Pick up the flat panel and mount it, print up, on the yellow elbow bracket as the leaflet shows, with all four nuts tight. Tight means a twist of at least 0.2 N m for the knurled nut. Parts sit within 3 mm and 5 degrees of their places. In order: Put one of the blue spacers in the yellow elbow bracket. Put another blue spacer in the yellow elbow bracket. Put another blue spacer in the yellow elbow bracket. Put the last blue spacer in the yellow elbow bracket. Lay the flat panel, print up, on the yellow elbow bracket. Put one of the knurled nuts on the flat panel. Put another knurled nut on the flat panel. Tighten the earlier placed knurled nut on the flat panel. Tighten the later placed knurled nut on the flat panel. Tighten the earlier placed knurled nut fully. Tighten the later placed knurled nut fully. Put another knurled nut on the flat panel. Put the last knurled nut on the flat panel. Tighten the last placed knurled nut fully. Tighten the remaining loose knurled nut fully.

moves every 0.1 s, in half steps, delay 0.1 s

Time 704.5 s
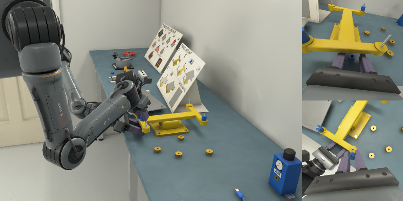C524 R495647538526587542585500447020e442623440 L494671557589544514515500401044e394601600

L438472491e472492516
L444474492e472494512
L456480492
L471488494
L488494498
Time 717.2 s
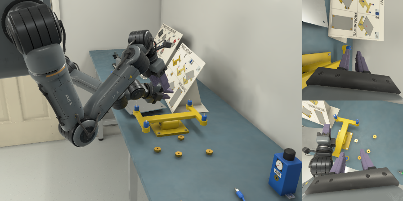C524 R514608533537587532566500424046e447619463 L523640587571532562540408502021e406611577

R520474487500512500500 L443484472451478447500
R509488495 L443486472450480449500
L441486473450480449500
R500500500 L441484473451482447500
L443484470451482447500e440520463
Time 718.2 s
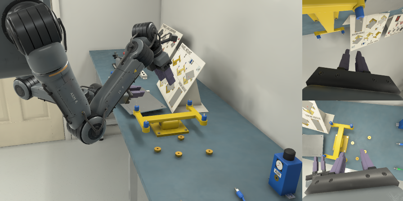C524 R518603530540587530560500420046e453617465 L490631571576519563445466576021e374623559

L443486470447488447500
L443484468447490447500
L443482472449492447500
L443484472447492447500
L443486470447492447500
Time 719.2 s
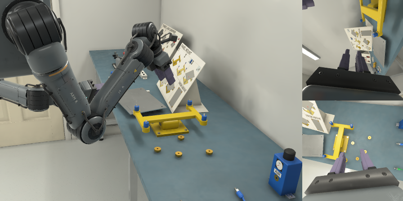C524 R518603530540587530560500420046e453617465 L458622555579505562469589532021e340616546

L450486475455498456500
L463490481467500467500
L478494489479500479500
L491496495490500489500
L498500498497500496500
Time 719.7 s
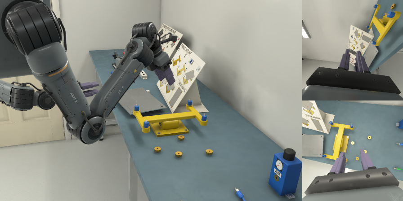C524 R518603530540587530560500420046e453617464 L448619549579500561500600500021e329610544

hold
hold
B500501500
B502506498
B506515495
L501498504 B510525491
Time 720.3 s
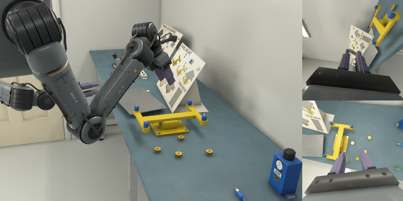C524 R518603531540587529559500420046e453617467 L448619550579500561500600500021e329610547

L501498506 B513534488
B516542485
B519549483
B521554481
B522557480
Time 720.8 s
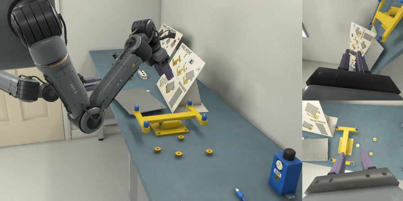C524 R517603548541587527555500416046e448617490 L449619572583500556500600500021e330611577

B523560479
B524560479
B523559479
B522556480
B520552481
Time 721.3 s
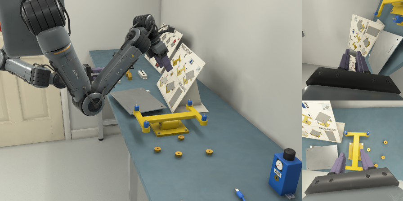C524 R519603574544587524548500412046e445617521 L452619603587500549500600500021e334611618

B518546484
B515539486
B512531489
B508523492
B505513496
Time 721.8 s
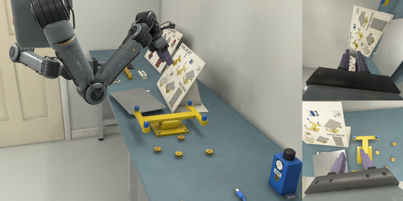C524 R521603591545587522543500410046e444617540 L456619624590500544500600500021e338611642

hold
hold
hold
hold
hold
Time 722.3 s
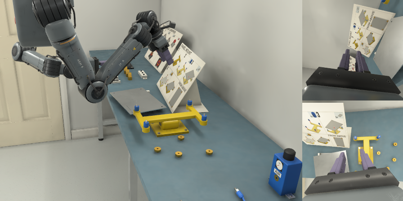C524 R521603592545587521543500410046e445617541 L456619625590500544500600500021e339611643

hold
hold
R500508500e500508500 L500508500e500508500
R500522500e500522500 L500522500e500522500
R500538500e500536498 L500538500e500536500
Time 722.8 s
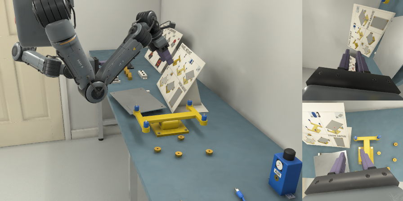C524 R521605593545587521543500410046e444619541 L456621625590500544500600500021e339613643

R500548500e497542496 L500546500e500542500
R500550500e497544494 L500548500e500542500
R500544500e498542498 L500544500e500540500
R500534500e501538504 L500534500e500540500
R500520500e505530507 L500520500e498534500
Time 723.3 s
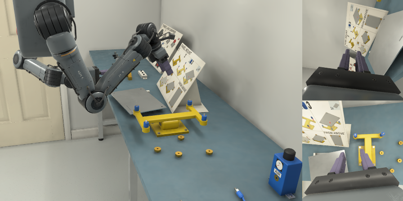C524 R521616592545587521543500410046e444629540 L456632625590500544500600500021e339622643

hold
hold
hold
hold
hold
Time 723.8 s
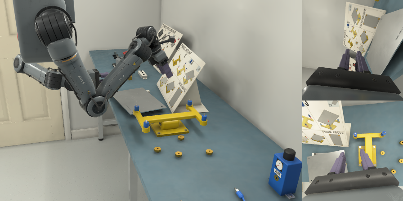C524 R521619592545587521543500410046e445632541 L456635625590500544500600500021e339626643

R500500500 L501516496
L502534490
L503554491
L501572496
L500584500
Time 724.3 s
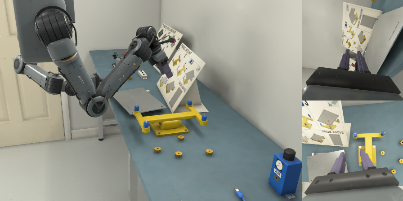C524 R521619592545587521543500410046e445632541 L457644624590500544500600500021e340627640

L500590500
L500584500e521512479
L500574500e521512481
L500554500e517508481
L500534500e510506486
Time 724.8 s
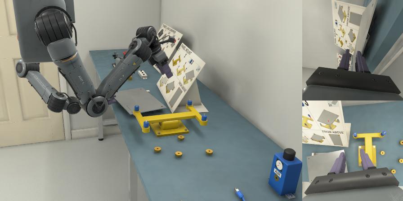C524 R521619592545587521543500410046e445632541 L457666624590499544501600500021e345630635

L500518500e505504493
Le502502498
hold
hold
L513502506
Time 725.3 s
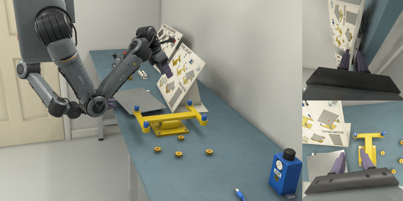C524 R521619592545587521543500410046e445632541 L457669624590500544500600500021e346630634

L526502514
L535500519500498500500
L539500518
L539500518
L537500519
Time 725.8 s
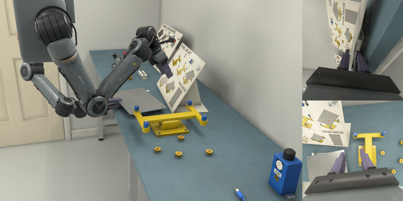C524 R521619592545587521543500410046e445632541 L465670628589500545500600500021e350632635

L533500517
L526500514
L515500506
hold
hold
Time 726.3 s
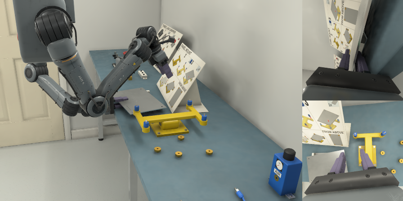C524 R521619592545587521543500410046e445632541 L472670631589500545500600500021e355634636

hold
L500500500500500500478
hold
hold
hold
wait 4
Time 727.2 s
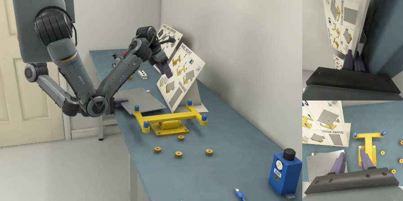C524 R521619592545587521543500410046e445632541 L472670631589501545500600500008e355634636

L500490502e502500510
L500476502
L500460500
L500446500503500493500
L502438502
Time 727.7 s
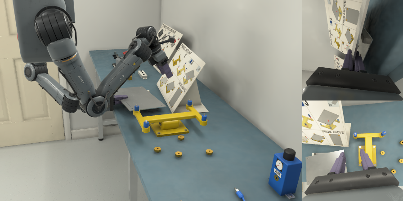C524 R521619592545587521543500410046e445632541 L472664631589502545498600499009e353634638

L502434502505500491500
L502428500504500489500
L500426500504500489500e499498518
L500420502
L502412502503500493500
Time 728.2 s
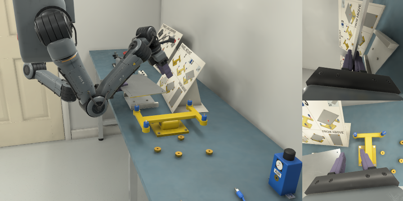C524 R521619592545587521543500410046e445632541 L472646631589496545503600502009e351633642

L504404499503502493500
L505396495501506496500
L515404490501512496500
L529428477501524494500e522504541
L540454468501532492500e531504560
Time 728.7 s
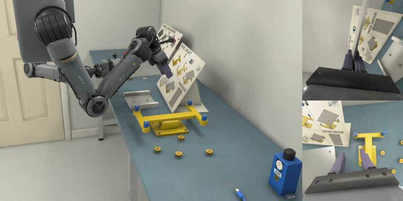C524 R521619592545587521543500410046e445632541 L474620629593496538504600502009e350632645

L542478467503534491500e532498564
L541492463501536494500e532494566
L546496459499538494500e542494566
L552494458499538492500e551492569
L554492455501540492500
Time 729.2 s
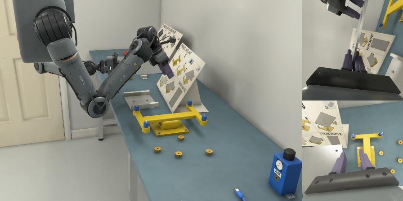C524 R522619591547586519540499408044e446632539 L484617619600494503506600500010e360630667

L553490460501538492500
L550494458499540492500
L551490460499540492500
L553486449499542492500
L558486445501546494500
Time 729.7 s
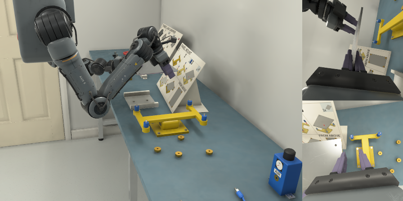C524 R524618589548586518537499407039e447632538 L492618612597494476506600498009e369626679

L562484442501548492500
R502500500500500500500 L498502498500500502500
hold
hold
L509494505
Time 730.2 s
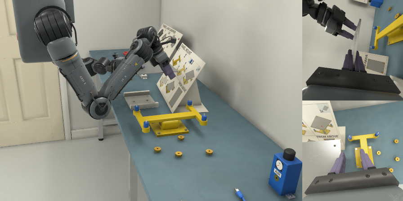C524 R524618588549585516534498406045e449632536 L494618609595496468503600496008e372625683

R497500505
R496500501 L504494499
R502498490 L504494499
R507496477
R505496465502498498500 L495502509
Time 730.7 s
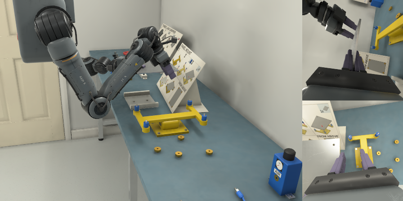C524 R525618587548586517536498407046e448632537 L494618610595495468504600496008e373625683

R497494464 L484506517
R482496476503496495500 L475514522504498499500
R473496494505494493500 L469520525504496499500
R468498503503494493500 L465532520504496499500
R467498507503494493500 L463542512504496499500
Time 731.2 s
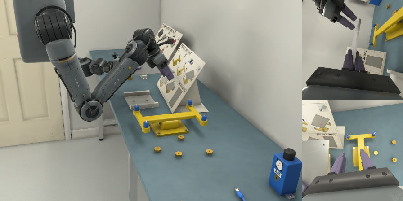C524 R520617581552583522540500408046e439635536 L487623615595496470503600497008e365620687

R469498509505494491500 L465546507504496499500
R469500509505494491500 L466548505506496499500
R467500509503494493500 L466548505506496499500
R467498509503494493500 L464546505504496499500e479494497
R467498509505494493500 L464548503504496499500
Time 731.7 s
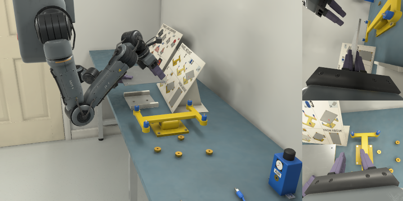C524 R511616584556578528545500411046e432637531 L478636616596498474502600498008e358619685

R467500509505494493500 L466548505
R471500508503496493500 L468546505504498499500
R475498508503496495500 L475544506506496501500
R484498504502496498500 L485540506
R494500503 L491536507
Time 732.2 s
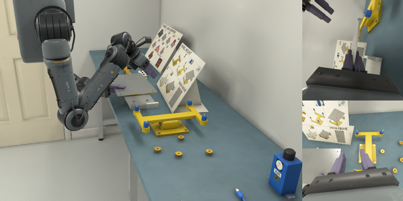C524 R503616585559574533549500413046e427639523 L469649618597499477501600500008e353618683

L497532509504500497500
L503530508
L505526507
L505518505
L503510504506498497500
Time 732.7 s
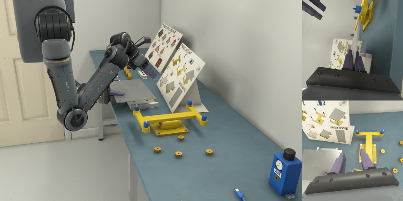C524 R503616586559574533549500413046e427639523 L469658620597499477501600500008e353620681

hold
hold
hold
hold
hold
L502508502
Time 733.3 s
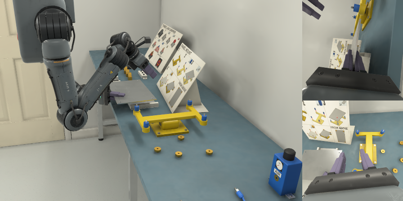C524 R503616586559574533549500413046e427639523 L469659620597499478501600501008e353621680

L504520501
L504524501
L504524501
L504524501504500499500
L504522501e510506497
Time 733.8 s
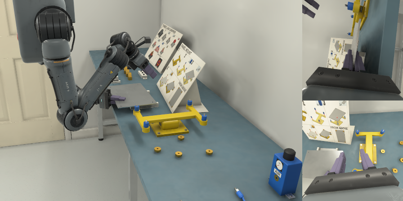C524 R503616586559574533549500413046e427639523 L470666620597499477501600501008e354623677

L502516502e510506497
L502510502e506504497
L500508500
L500506500
hold
